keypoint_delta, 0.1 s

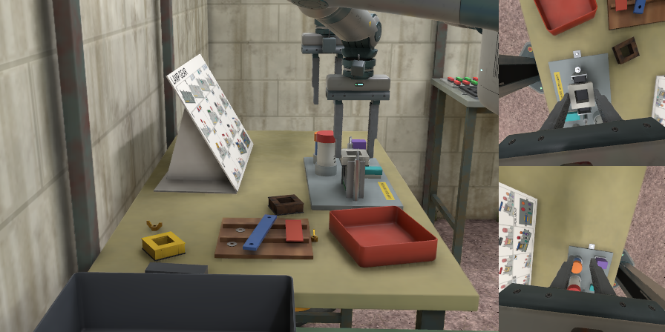R 196 286 1530, 0 100 0, 100 0 -3, 40. L 227 353 1265, 0 100 1, -100 0 4, 58. Base. Camera 454, 0 29 96, 100 0 0

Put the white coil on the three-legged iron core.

R500500500 L500507500505500498496500499 B500500500
